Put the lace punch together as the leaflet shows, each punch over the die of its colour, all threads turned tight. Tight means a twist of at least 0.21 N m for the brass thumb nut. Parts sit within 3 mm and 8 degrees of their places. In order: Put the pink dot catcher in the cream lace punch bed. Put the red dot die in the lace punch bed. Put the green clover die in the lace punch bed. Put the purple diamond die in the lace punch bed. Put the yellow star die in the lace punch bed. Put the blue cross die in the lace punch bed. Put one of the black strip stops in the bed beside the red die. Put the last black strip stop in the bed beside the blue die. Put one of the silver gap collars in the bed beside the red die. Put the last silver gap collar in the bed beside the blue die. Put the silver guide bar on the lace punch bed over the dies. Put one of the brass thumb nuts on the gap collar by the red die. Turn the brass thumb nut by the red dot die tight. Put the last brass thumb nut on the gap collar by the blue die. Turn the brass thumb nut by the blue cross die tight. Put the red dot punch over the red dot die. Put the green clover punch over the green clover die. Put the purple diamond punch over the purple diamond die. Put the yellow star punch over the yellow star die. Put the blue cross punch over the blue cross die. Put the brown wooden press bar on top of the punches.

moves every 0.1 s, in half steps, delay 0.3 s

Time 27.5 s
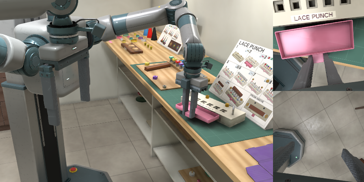C523 R461579409500600500465500406128e377519395 L555638513500600499563500422027e549543594

L503502505
L503504505
hold
L500504504
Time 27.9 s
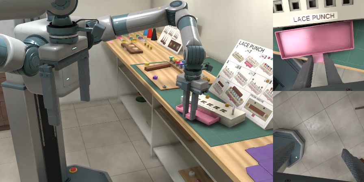C523 R461579409500600500465500406128e377519395 L556640514499600499563500422027e549544594

L499502503
L499502503
L503500501
L506498501
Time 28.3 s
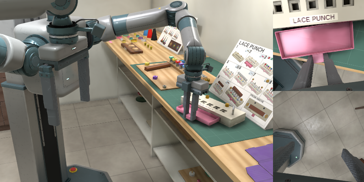C523 R461579409500600500465500406128e377519395 L557641514500600499563500423027e549545594

L508498502
L508496502
L508498505
L505498508500502500500
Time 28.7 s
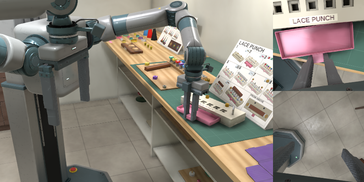C523 R461579409500600500465500406128e377519395 L557641514500600500563500423027e549545594

L503498512500506500500
L501498513500508500500
L499498510500508500500
hold
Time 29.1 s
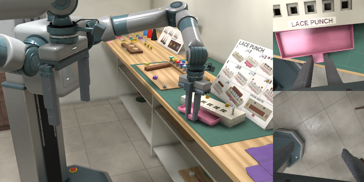C523 R461579409500600500465500406128e377519395 L559641514500600500563500422027e549545594

hold
hold
L513498513
L528498525
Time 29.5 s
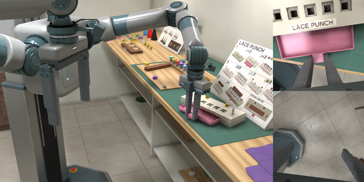C523 R461579409500600500465500406128e377519395 L559641516499600500560500420027e549545596

L540498534
L541498536
L540500534
L536500532
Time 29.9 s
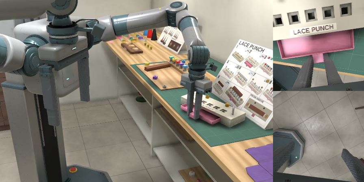C523 R461580409500600500465500406128e377519395 L562641518499600500559500420027e549546597

L529500524500500500500
L521498518
hold
L504498507
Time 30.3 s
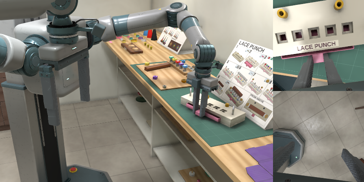C523 R461579409500600500465500406128e377519395 L569641523500600500559500419027e550547602

hold
hold
L499500503500500500511
hold
hold
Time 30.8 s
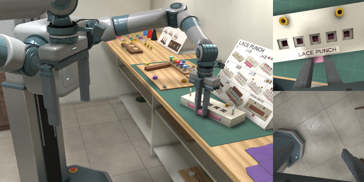C523 R461579409500600500465500406128e377519395 L571641525499600499559500419027e550548603

hold
L498492501
L498470501
L499442506
L499416522500504500500
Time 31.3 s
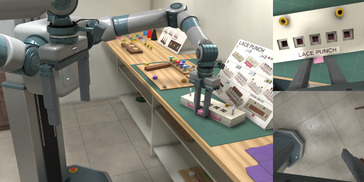C523 R461579409500600500465500406128e377519395 L571641525499600500559500419038e550548603

L499408543500512500493
L499418574500524500500e482460573
L499440604500536500500e479474595
L499462623500542500500e476488609
